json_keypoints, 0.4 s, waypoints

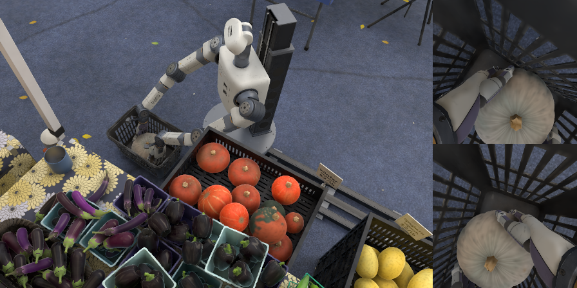R 576 -167 102, -11 76 -64, 37 -57 -74, 35, tips 68 87 87, 32 133 106, 5 141 114, -22 132 110, -46 110 95. L 555 -92 93, 38 -66 -65, 7 -68 73, 34, tips 68 -88 86, 32 -133 107, 5 -140 115, -22 -133 109, -47 -112 94. Base. Camera 604 1120 2006, -21 -50 -84, -95 31 5
{"right": {"points": [588.8, -257.9, 179.4, 565.8, -151.1, 122.7, 586.0, -182.2, 82.3], "thumb": [68.3, 87.1, 87.4], "index": [32.3, 133.2, 106.5], "middle": [5.1, 140.7, 113.8], "ring": [-21.6, 131.6, 109.9], "little": [-46.2, 110.5, 95.4]}, "left": {"points": [509.1, -12.8, 170.7, 557.1, -109.9, 112.5, 553.1, -73.6, 73.3], "thumb": [68.4, -88.0, 86.2], "index": [32.1, -132.8, 107.5], "middle": [5.4, -140.3, 114.6], "ring": [-21.7, -133.0, 108.6], "little": [-47.0, -112.3, 93.8]}, "base": [0.0, 0.0, 0.000]}

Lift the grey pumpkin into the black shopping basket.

{"right": {"points": [585.9, -237.2, 189.4, 562.8, -132.9, 131.1, 577.8, -154.4, 100.6], "thumb": [67.3, 88.1, 87.4], "index": [28.3, 109.5, 121.3], "middle": [6.1, 130.8, 121.8], "ring": [-20.4, 130.3, 110.9], "little": [-45.2, 110.6, 95.4]}, "left": {"points": [512.3, -32.2, 189.2, 560.3, -126.5, 129.7, 558.3, -102.4, 101.5], "thumb": [68.3, -88.0, 86.3], "index": [31.1, -121.6, 115.4], "middle": [6.5, -136.8, 117.3], "ring": [-19.5, -125.5, 114.9], "little": [-42.9, -104.4, 100.2]}}
